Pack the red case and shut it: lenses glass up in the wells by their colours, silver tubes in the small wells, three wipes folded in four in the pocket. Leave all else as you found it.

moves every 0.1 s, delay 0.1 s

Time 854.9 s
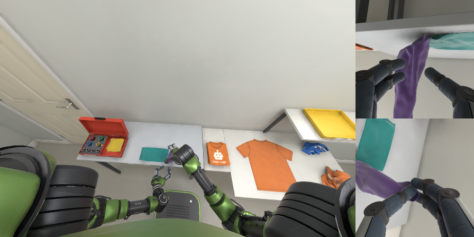C553 R489683330460561568475421556000t500495645i512503647m488501647e560655237 L477733310534547582408499538030t500524645i512477646m488477647e412649248

hold
hold
hold
hold
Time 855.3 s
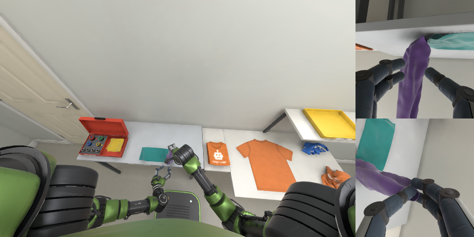C553 R490683330460561568475421556000t500495645i512503647m488501647e560655237 L477733310534547582408499538030t500524645i512477646m488477647e412649248

hold
hold
hold
hold
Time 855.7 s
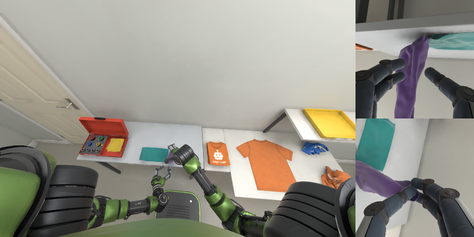C553 R489683330460561568475421556000t500495645i512503647m488501647e560655237 L477733310534547582408499538030t500524645i512477646m488477647e412649248

hold
hold
hold
hold
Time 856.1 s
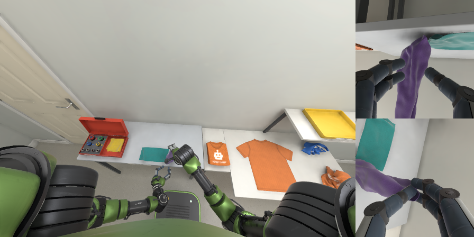C553 R490683330460561568475421556000t500495645i512503647m488501647e560655237 L477733310534547582408499538030t500524645i512477646m488477647e412649248

hold
hold
hold
hold
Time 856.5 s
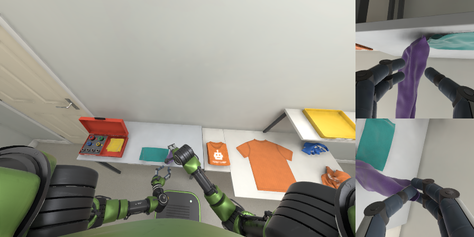C553 R490683330460561568475421556000t500495645i512503647m488501647e560655237 L477733310534547582408499538030t500524645i512477646m488477647e412649248

hold
hold
hold
hold
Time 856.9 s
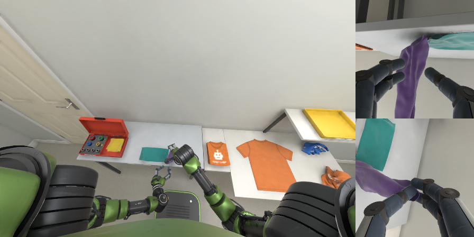C553 R490683330460561568475421556000t500495645i512503647m488501647e560655237 L477733310534547582408499538030t500524645i512477646m488477647e412649248

hold
hold
hold
hold
